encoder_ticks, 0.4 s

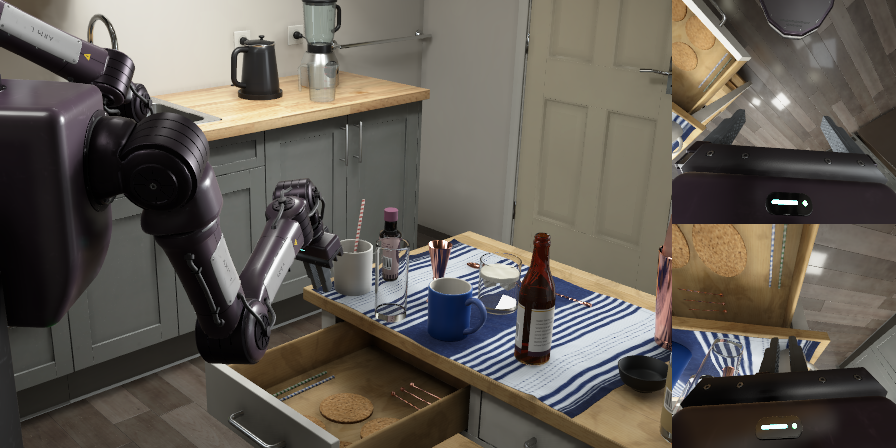R joints 15 11 10 91 -7 -87 27, 583 -380 197, 33 -19 -92, 51 86 0, 13. L joints 131 -11 -139 83 -36 46 -171, 509 -47 349, 0 0 -100, 0 100 0, 110. Torso joints 842. Camera -965 -513 882, 94 6 -34, 7 -100 1
2221,2172,2159,3086,1968,1061,2352,13,3538,1923,471,2994,1642,2567,103,110,842

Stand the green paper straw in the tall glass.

2269,2140,2183,2904,2002,1045,2375,13,3537,1923,471,2993,1642,2568,103,110,842
